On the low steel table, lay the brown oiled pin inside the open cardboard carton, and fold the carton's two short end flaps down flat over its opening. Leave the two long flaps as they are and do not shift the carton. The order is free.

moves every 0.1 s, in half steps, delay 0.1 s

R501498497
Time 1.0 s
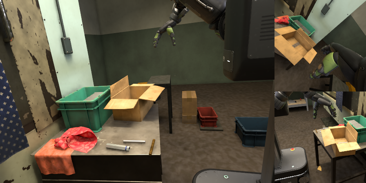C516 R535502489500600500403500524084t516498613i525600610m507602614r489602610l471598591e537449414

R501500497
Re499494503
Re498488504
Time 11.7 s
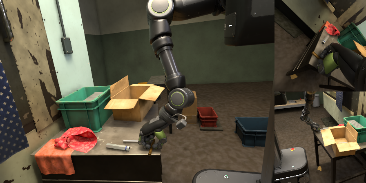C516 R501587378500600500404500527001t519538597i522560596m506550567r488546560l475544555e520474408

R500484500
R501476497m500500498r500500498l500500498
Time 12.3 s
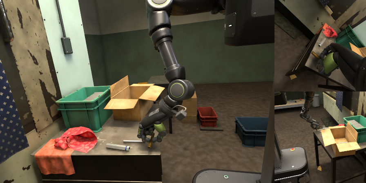C516 R501579378500600500404500527000t519538597i522560596m506549564r488546558l475544552e520468409

R501450497
R500464500
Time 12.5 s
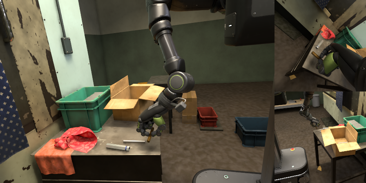C516 R501573378500600500404500527001t519538597i522560596m506550563r488547557l475545552e520462411

R500480500
hold
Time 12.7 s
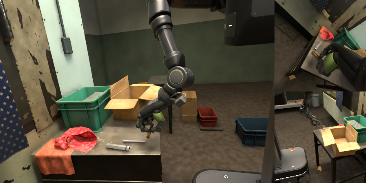C516 R501570378500600500404500527001t519538597i522560596m506550563r488547557l475545552e521459411

hold
hold
R498480508500498500500
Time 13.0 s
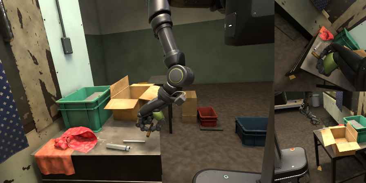C516 R501570378500600500404500527001t519538597i522560596m506550563r488547557l475545552e521458412

R494460520499496498500
R489436538499492496500
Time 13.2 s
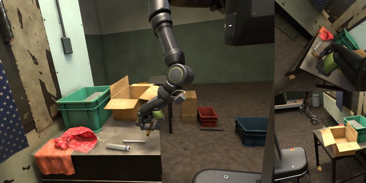C516 R500568379500600500404500527001t519538597i522560596m506550563r488547557l475545552e521457412

R485426558501490494500
R480424578500486493500
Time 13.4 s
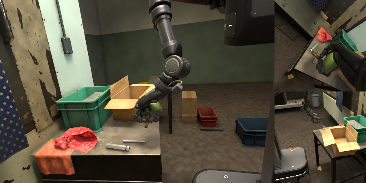C516 R499562383502600500403502524001t519538597i522560596m506550563r488547557l475545552e523451416

R475432593500482493500
R472450607501478490500
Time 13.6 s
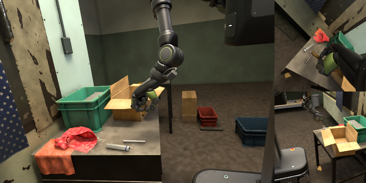C516 R497554391504600500402504519001t519538597i522560596m506550563r488547557l475545552e528442421

R470468615502476489500
R470482618501476487500
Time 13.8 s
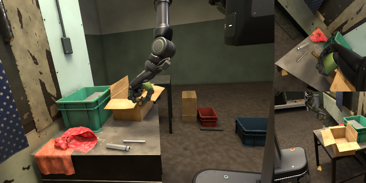C516 R495550402507600501401507511001t519538597i522560596m506550563r488547557l475545552e534434428

R472490621500478488500
R479494624501478490500
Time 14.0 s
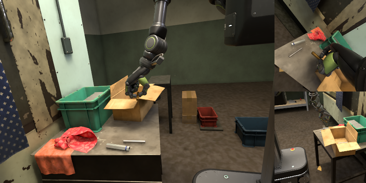C516 R492549413511599501401511503001t519538597i522560596m506550563r488547557l475545552e539431432

R487496626501478490500
R495498623502476489500
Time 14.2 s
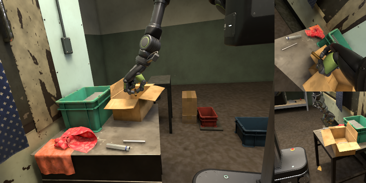C516 R490548426514599502401514496001t519538597i522560596m506550563r488547557l475545552e543431437

R502500623502478489500
R508504624502478489500
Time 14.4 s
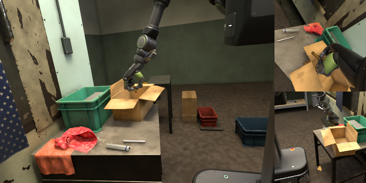C516 R490548438517598504402518488001t519538597i522560596m506550563r488547557l475545552e545432442

R512506624501478490500
R515508622501478490500e516540542
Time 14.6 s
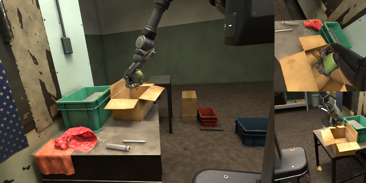C516 R490549450521598506404521481001t519538597i522560596m506550563r488547557l475545552e548435446

R516514616502480492500e508548538
R515540596502484492500e498562533
